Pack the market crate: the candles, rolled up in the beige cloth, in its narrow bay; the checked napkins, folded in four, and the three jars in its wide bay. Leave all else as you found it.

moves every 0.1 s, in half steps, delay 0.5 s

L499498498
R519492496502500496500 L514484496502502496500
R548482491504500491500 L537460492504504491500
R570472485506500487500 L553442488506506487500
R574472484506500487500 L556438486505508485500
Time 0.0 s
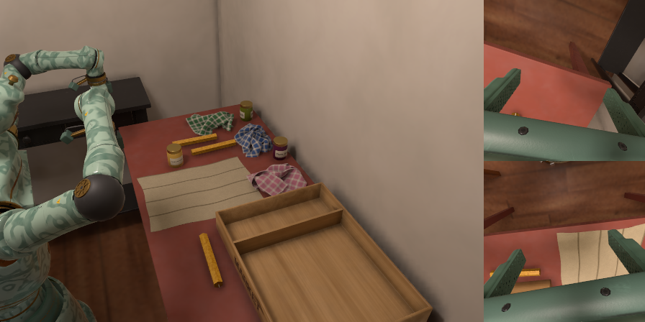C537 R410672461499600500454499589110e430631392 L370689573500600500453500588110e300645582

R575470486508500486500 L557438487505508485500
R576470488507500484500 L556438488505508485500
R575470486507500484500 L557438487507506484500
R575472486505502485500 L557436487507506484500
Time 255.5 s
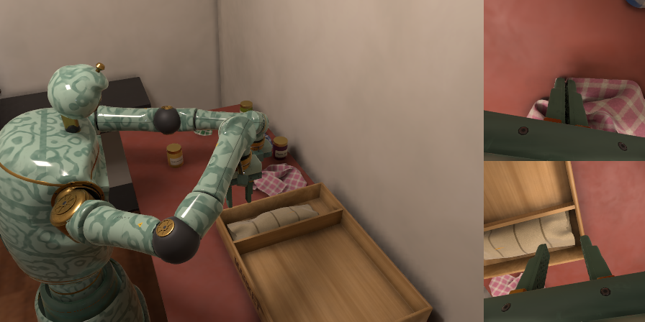C537 R497681443500600500407500464042e467648381 L510727529500600500593500536002e437672534

L484428489503500494500
L480416486502500492500
L480414486502500492500
L482416485502502492500
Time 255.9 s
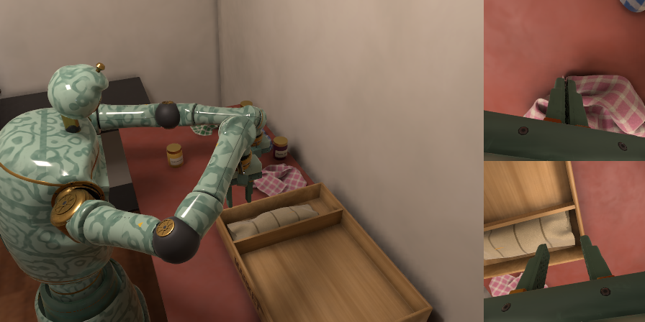C537 R497681443500600500407500464042e467648381 L508722529500600501593499536002e437671542

L482416485503502494500
L482414485503500494500
L480414486504500491500
L474416483504500491500
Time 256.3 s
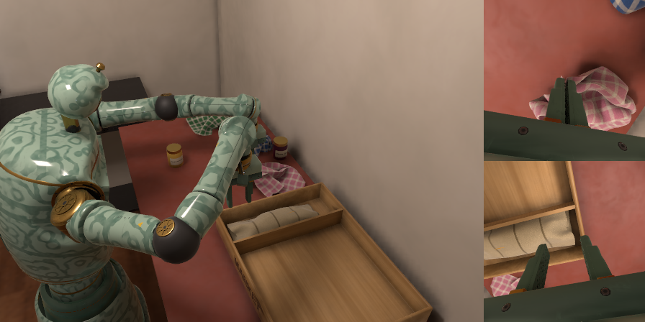C537 R497681443500600500407500464042e467648381 L504706526506600502593494536002e435665551

L467420482504500491500
L461420481504500491500
L461422481504500491500
L461422481504500491500
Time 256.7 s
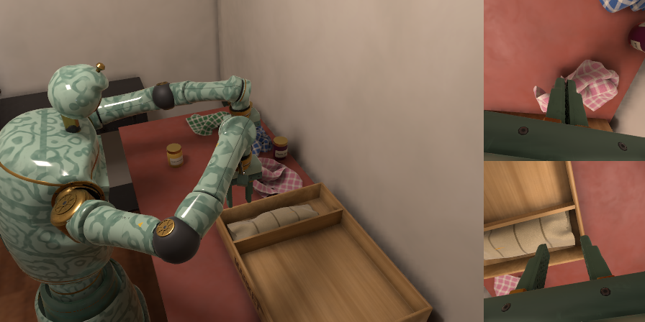C537 R497681443500600500407500464042e467648381 L501689523512599504593488535002e433655553

L461422481504500491500
L461420481504500491500
L461420481504500491500
L461420481503500489500
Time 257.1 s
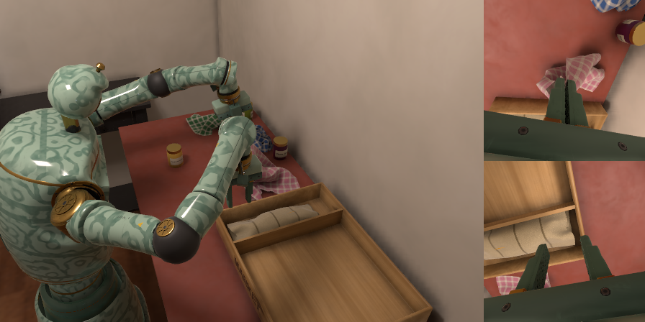C537 R497681443500600500407500464042e467648381 L494672520519598507592479535002e429644555

L463422480505500488500
L464420482506500490500
L464426482504500491500
L477452488
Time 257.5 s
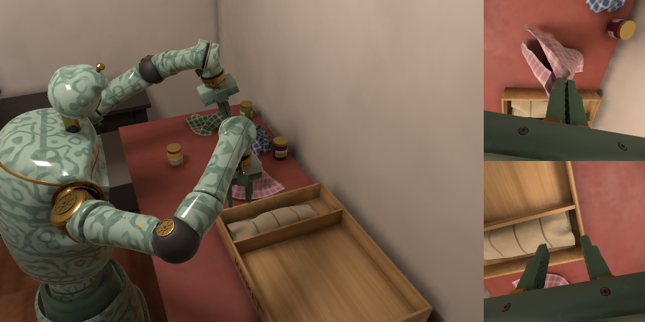C537 R497681443500600500407500464042e467648381 L487656516526596510590472534002e424632555

L491482496
hold
hold
hold
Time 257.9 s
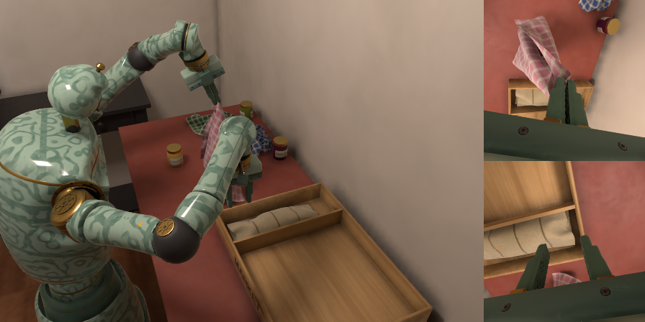C537 R497681443500600500407500464042e467648381 L479639512534593513587464533002e417620552

hold
hold
hold
hold
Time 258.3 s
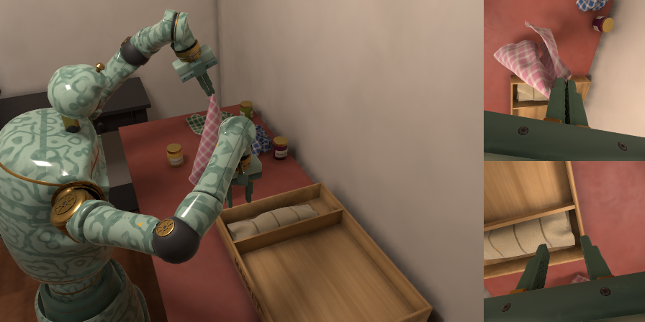C537 R497681443500600500407500464042e467648381 L477636511535593513587463533002e416619551

hold
hold
hold
hold
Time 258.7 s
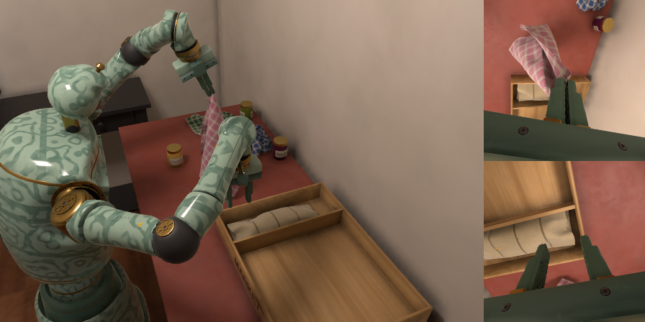C537 R497681443500600500407500464042e467648381 L477636511535593513587463533002e416619551

hold
hold
hold
hold
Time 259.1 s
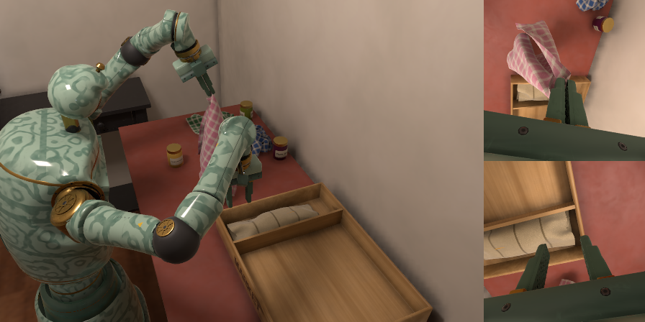C537 R497681443500600500407500464042e467648381 L477636511535593513587463533002e416619551

hold
hold
hold
hold
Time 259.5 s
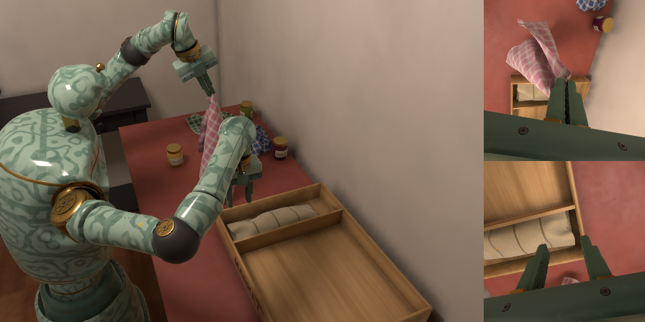C537 R497681443500600500407500464042e467648381 L477636511535593513587463533002e416619551

hold
hold
hold
hold
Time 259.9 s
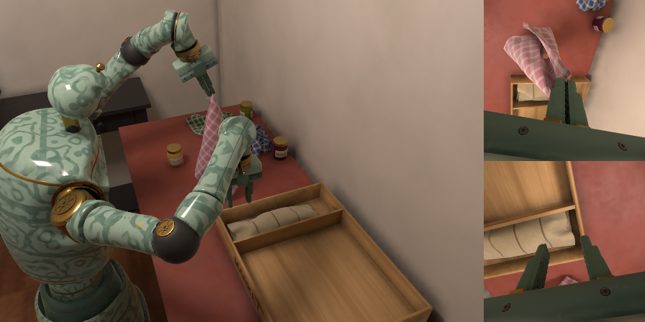C537 R497681443500600500407500464042e467648381 L477636511535593513587463533002e416619551

hold
hold
hold
hold
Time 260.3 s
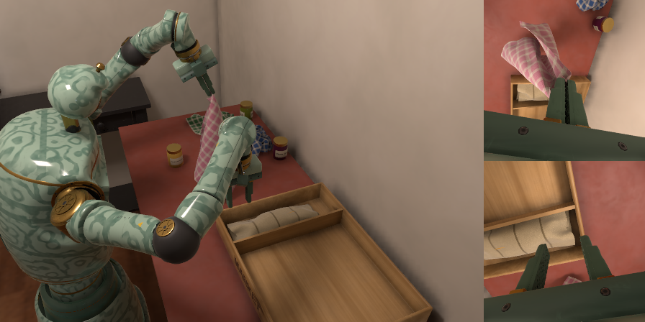C537 R497681443500600500407500464042e467648381 L477636511535593513587463533002e416619551

hold
hold
hold
hold
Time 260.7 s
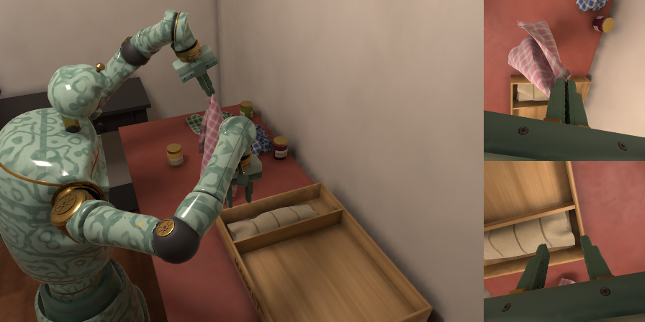C537 R497681443500600500407500464042e467648381 L477636511535593513587463533002e416619551

hold
hold
hold
hold
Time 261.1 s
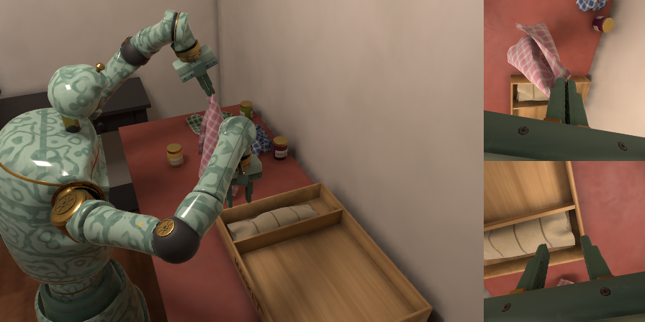C537 R497681443500600500407500464042e467648381 L477636511535593513587463533002e416619551

hold
hold
hold
hold
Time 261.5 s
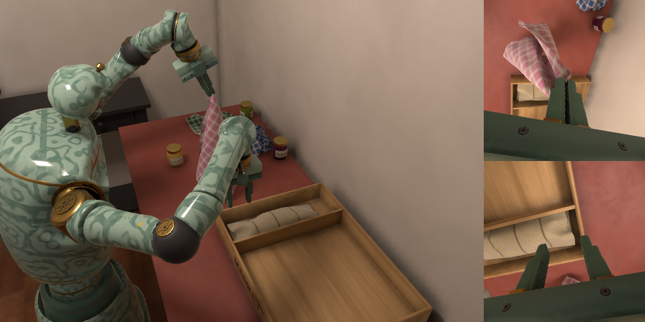C537 R497681443500600500407500464042e467648381 L477636511535593513587463533002e416619551

hold
hold
hold
hold
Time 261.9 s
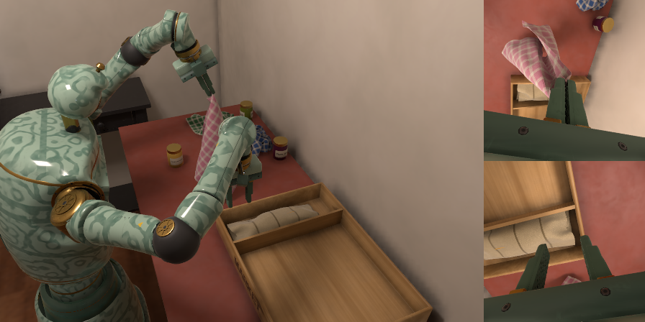C537 R497681443500600500407500464042e467648381 L477636511535593513587463533002e416619551

hold
hold
hold
hold
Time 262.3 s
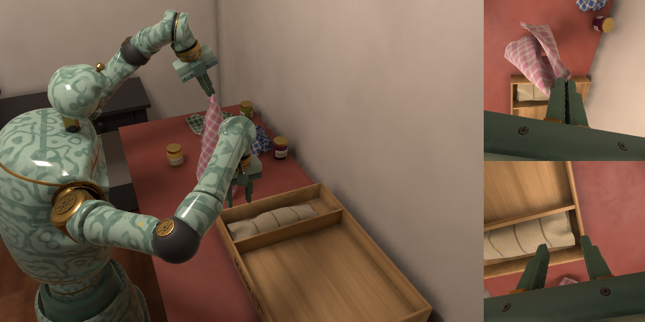C537 R497681443500600500407500464042e467648381 L477636511535593513587463533002e416619551

hold
hold
hold
hold
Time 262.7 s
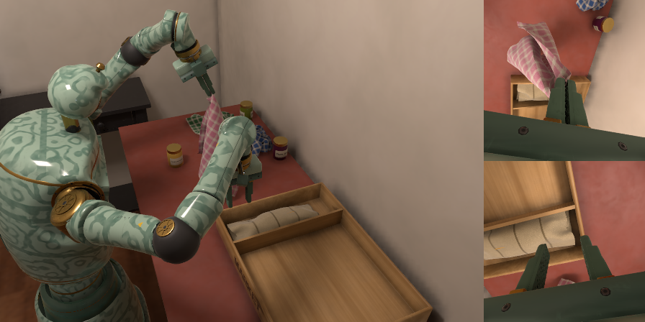C537 R497681443500600500407500464042e467648381 L477636511535593513587463533002e416619551

hold
hold
R499500505502498503500 L496498500504514500500
R499502510504496507500 L496498500510528501500
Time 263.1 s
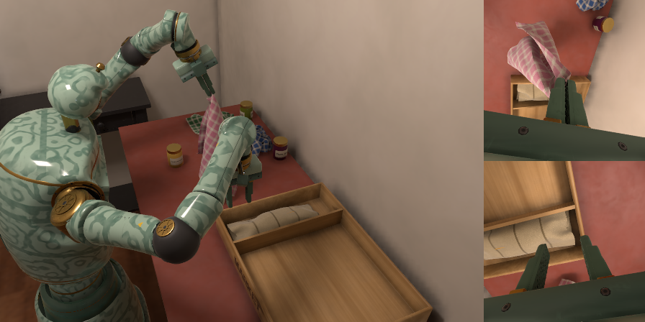C537 R497681443500600500407500464042e467648381 L477636511535593513587463533002e416619551

R501502513507494508500 L496500500511536503500
R503502512507494508500 L496500500511536503500
R503502512507494508500 L495500499511536503500e501504509
R501502513507494508500 L493500500511536503500
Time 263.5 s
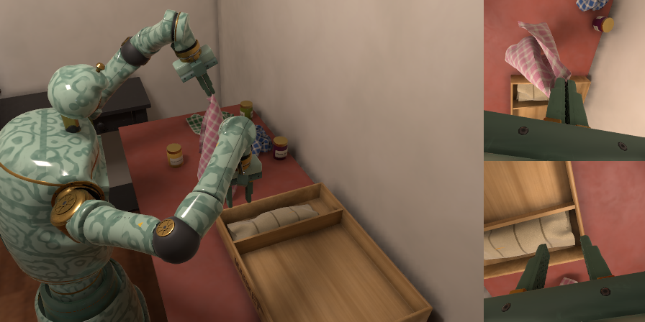C537 R497681443500600500407500464042e467648381 L477636511535593513587463533002e416619551

R500502512507494508500 L493500500511536503500
R500502512507494508500 L496500500511536503500e501506509
R501502513507494508500 L496500500511534503500
R501502513507494508500 L493498500511534503500e498502508
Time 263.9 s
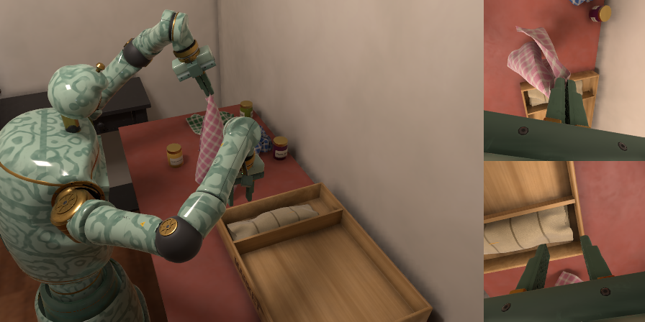C537 R497682446494600504408496460042e469649382 L477636511537592511592462506002e417621553

R501502513507494508500 L493500500511536503500e498502508
R500502512509494507500 L495500499511536503500
R500502512507494508500 L495500499511536503500e500506507
R502500511507494508500 L495500499511536503500e497500506
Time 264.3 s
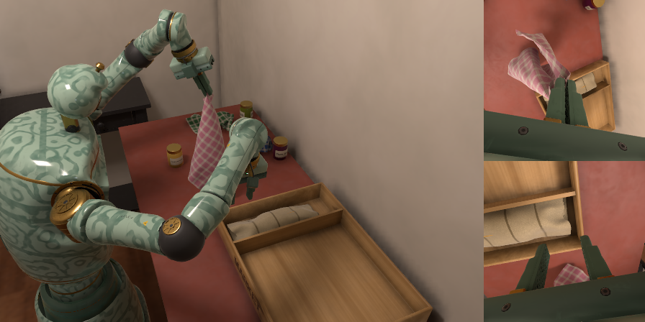C537 R498682449489599509410494456042e470650384 L476636511537592509591465479002e417622555

R501500513507496508500 L493500500511536503500
R501502513507496508500 L493500500511536503500e500504507
R500502512507494508500 L495500499511536503500
R500502512507494508500 L495500499511536503500e500504504
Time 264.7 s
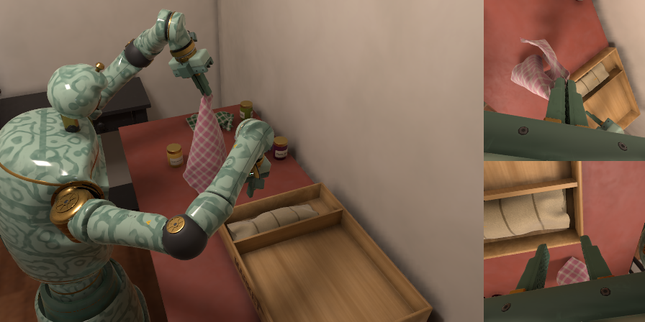C537 R498683451483598513413491452042e471652386 L475636511537593507583470454002e417623557

R501500513507494508500 L493500500511536503500e497500506
R501500513507494508500 L493500500511534503500
R500500512506494506500 L493500500511536503500e499502505
R500502512506494506500 L495500499511536503500
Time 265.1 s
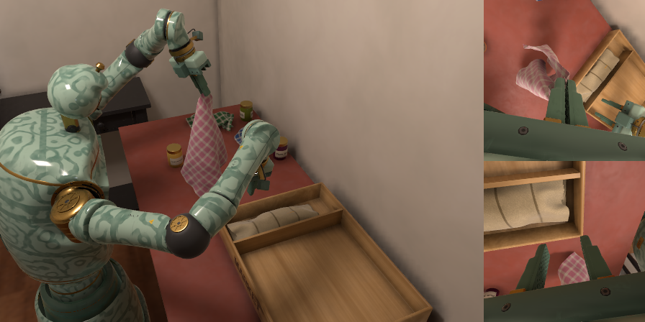C537 R499683454477596517415488448042e472653388 L474636511537593504569476432002e417624558

R500502512507494508500 L493498500511536503500e496500505
R501502513507494508500 L493500500511536503500
R500502516509494507500 L493500500510536501500e493498509
R499500519511494507500 L495500499509536499500
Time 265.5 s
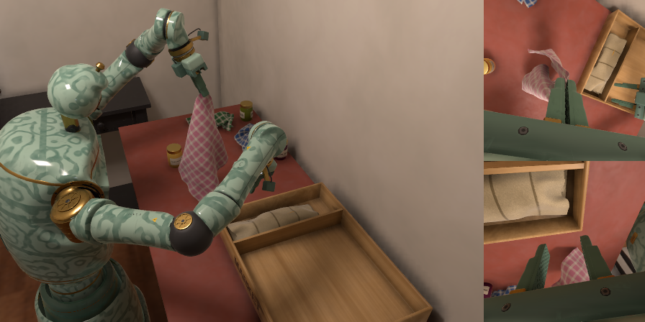C537 R499684457471593520419487444042e473654390 L473637511536593502549483415002e417624559

R499502522511494507500 L495500499510538497500
R499502522511496507500 L495502499510538497500e502510511
R500504521510496506500 L496502500511536498500
R499502522510494506500 L493500500511536498500
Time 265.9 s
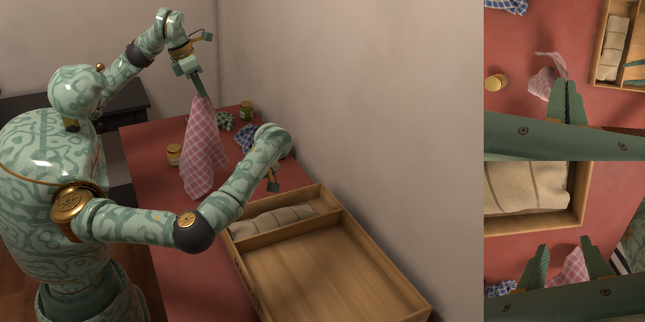C537 R499684459465591523422485439042e475655393 L472637511534594500525491404002e417624560

R499502522510494508500 L492500498511538498500e501508509
R500502521510494508500 L494500501511538498500e494500510
R499500522511494507500 L493500500509538499500
R499502522511494507500 L494502497508538498500
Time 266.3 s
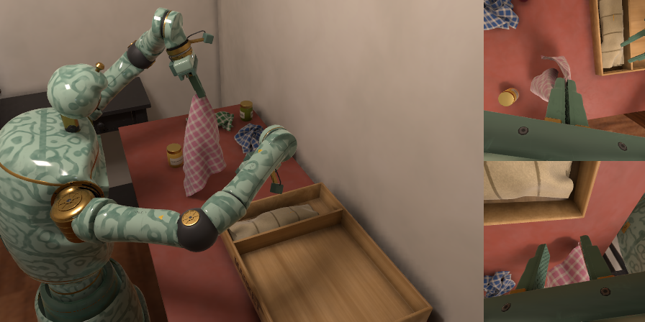C537 R500685464459587529425486435042e476657396 L471637511536593498499498400002e417626562

R499502522511494507500 L495502499510538497500e501508509
R499502522510494506500 L496502500511536498500
R498500520510496506500 L491500501511536498500e499502505
R499500519511496507500 L492500498511538498500e497502506
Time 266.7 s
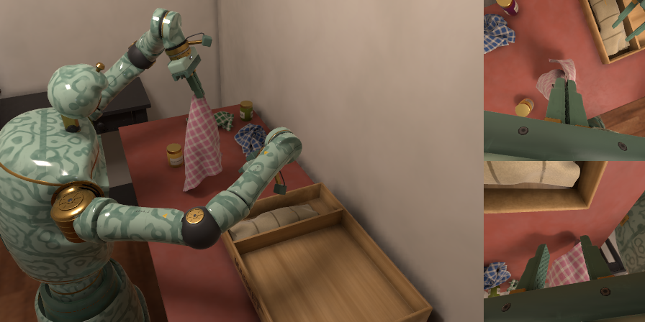C537 R500685468453582533429487431042e477659399 L470638511536593495472506404002e417627563

R500502521511494507500 L493500500510538497500
R499502522510494508500 L493502500508538498500
R499502522509494507500 L493502500509536499500e500504504
R500502521510494506500 L495502499511536498500
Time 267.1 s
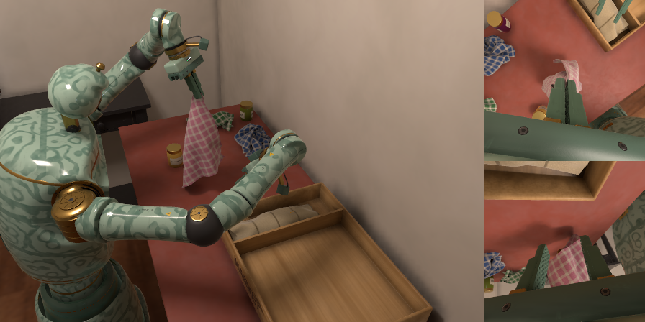C537 R500686473448577537432490427042e478661403 L469638510535593492448512416002e418629564

R499500519511494507500 L492500498511538498500
R499500519511494507500 L492502498511538498500e499502503
R499502522511494507500 L493502500511538498500
R499502522510496506500 L493502500510534497500
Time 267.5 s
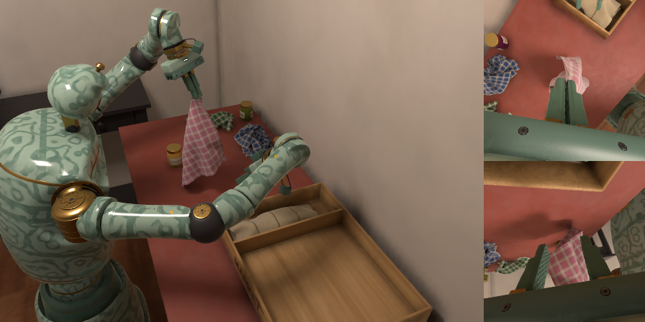C537 R500686477442571540436491424042e479662408 L467639510534593488427519434002e418630566

R497504518507496505500 L495510499506522499500
R493506516506496503500 L497522499
R492508514506498503500 L500526500500502500500
R492506514505498501500 L498526501
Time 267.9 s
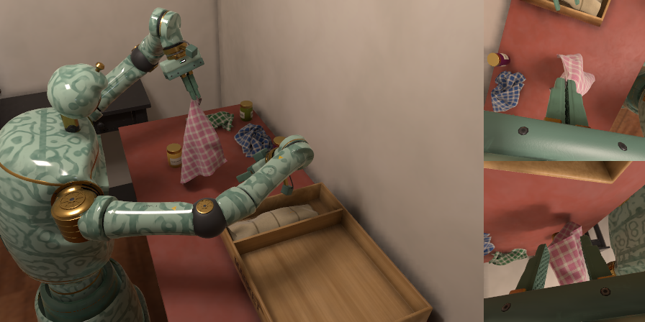C537 R500687481438566543439494421042e480664411 L466639510532594487414523455002e418631566

R493506516505498501500 L498526501
R492506514505496501500 L497524499
R495504507 L499516498
hold
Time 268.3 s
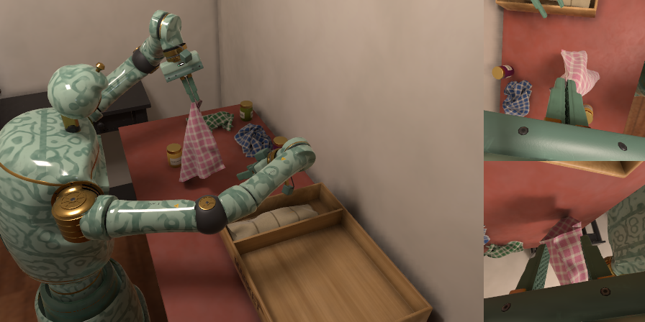C537 R500688485434560545442497418042e480666416 L466642510531594486408526471002e419634567

R498498501
hold
hold
hold
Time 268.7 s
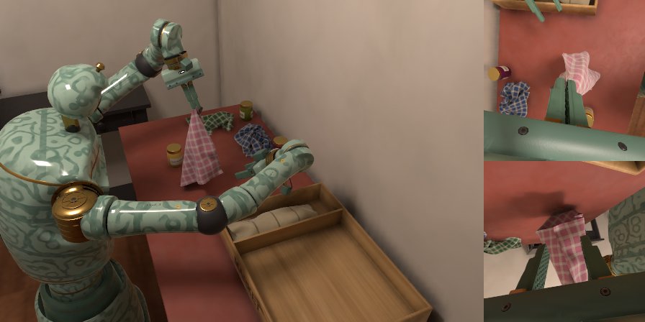C537 R499690488432558545444500417042e480668417 L466648510531594486408526471002e420638569

R499500498
hold
R500500500
hold
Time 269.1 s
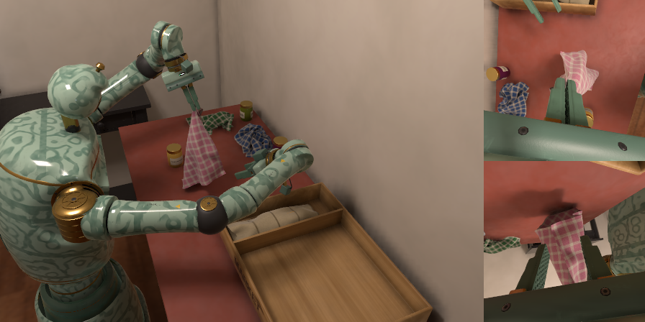C537 R499690488432558545444500417042e480668418 L466648510531594486408526471002e421638569

hold
hold
hold
hold
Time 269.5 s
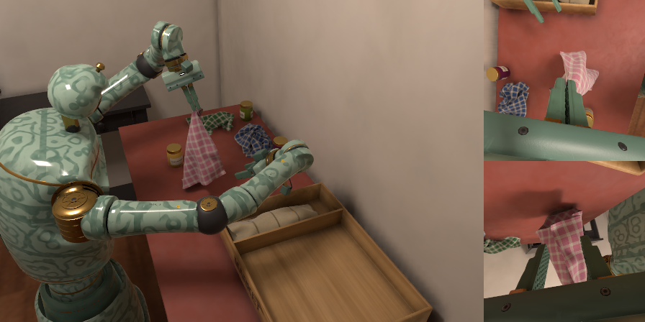C537 R499690488432558545444500417042e480668418 L466648510531594486408526471002e421638569

hold
hold
hold
hold
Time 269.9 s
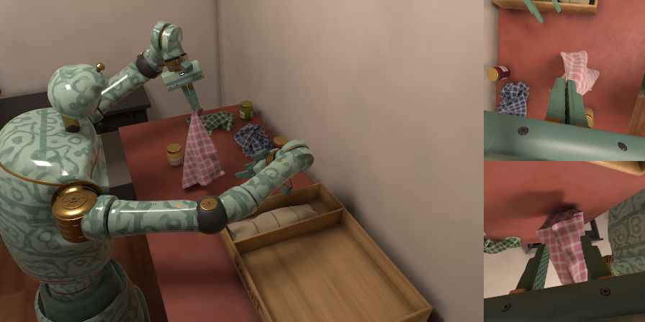C537 R499690488432558545444500417042e480668418 L466648510531594486408526471002e421638569

hold
hold
hold
hold
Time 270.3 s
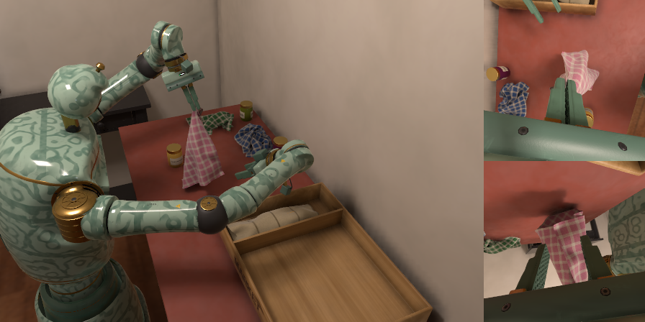C537 R499690488432558545444500417042e480668418 L466648510531594486408526471002e421638569

hold
hold
hold
hold
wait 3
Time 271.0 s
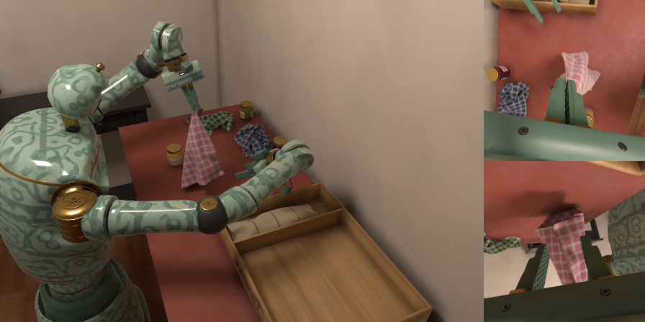C537 R499690488432558545444500417042e480668418 L466648510531594486408526471002e421638569

hold
hold
hold
hold
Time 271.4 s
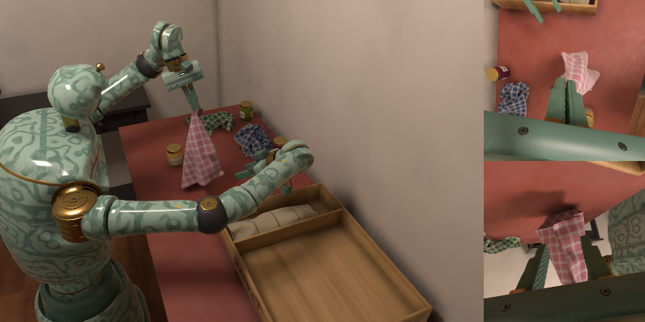C537 R499690488432558545444500417042e480668418 L466648510531594486408526471002e421638569

hold
R489508513499490494508
R480518530495478487500
R475522540493472483500
R476522542493472483500
R477522539494472482500 L497498499
R478522538494472482500
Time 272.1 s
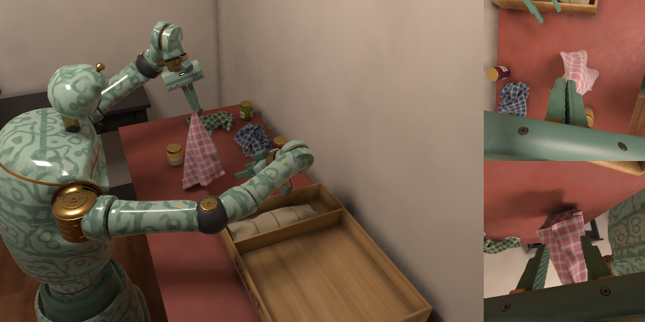C537 R499690488432558545445500417042e480667419 L466648510531594486408526471002e421638569

R478522538493472481500
R477520536494474485500
R474518522496482498500
R472514507501492513500
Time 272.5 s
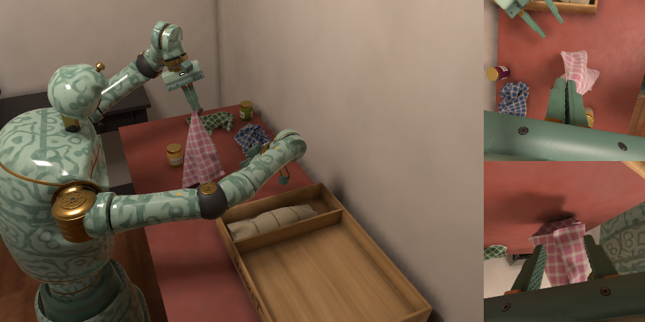C537 R494695497432567529462501408050e479664432 L466648510531594486408526471002e421638569

R469512499505496520500
R468512498504498523500
R467512499503498521500
R471512498503498521500
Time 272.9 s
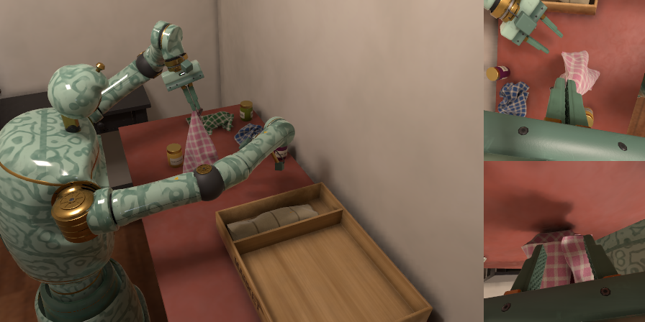C537 R489700504435575513480500402050e476662444 L466648510531594486408526471002e420638569

R481506499
hold
R497498499501500502500
hold
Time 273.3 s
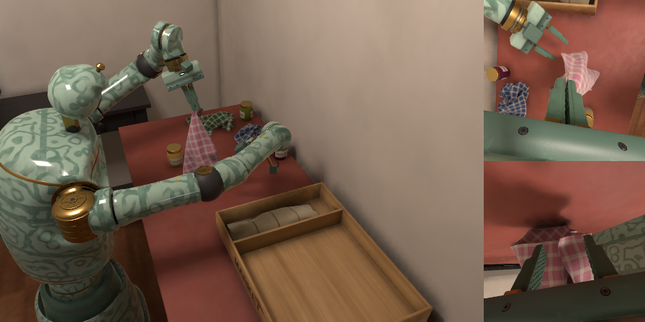C537 R483703504425565513483500401050e476668443 L466648510531594486408526471002e420638569

R499498498500500500500
hold
hold
hold
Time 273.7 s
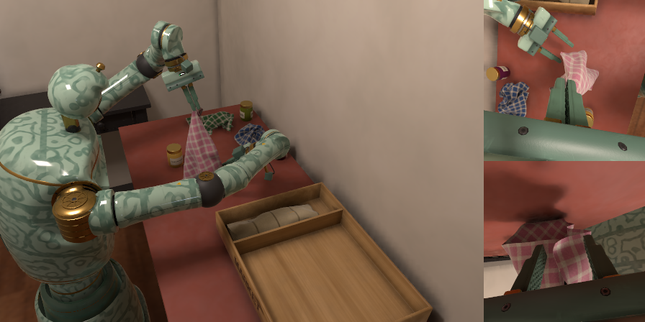C537 R480704504420559513484500401050e477670443 L466648510531594486408526471002e420638569

hold
hold
hold
R498500501500500500497
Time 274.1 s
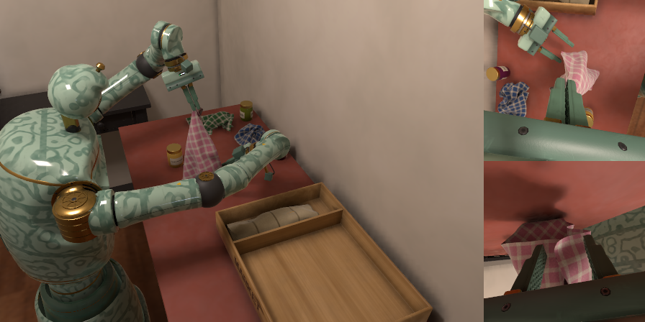C537 R480704504420559513484500401050e477670442 L466648510531594486408526471002e420638569

R497500499500500500496
R497500499500500500497
R497500499
R496500500500500500497
hold
R496498500500500500497
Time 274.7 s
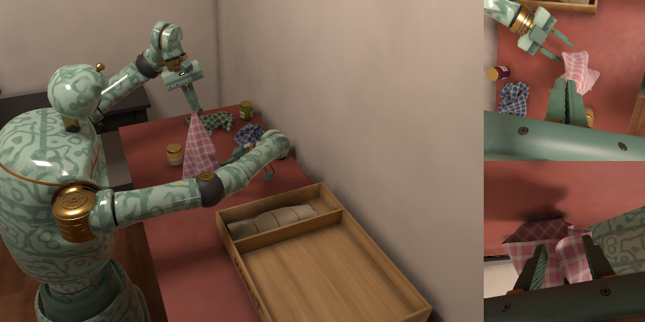C537 R480704504420559513484500401046e477670443 L466648510531594486408526471002e420638569

R496500500
R496500500500500500497
hold
R497498499500500500497
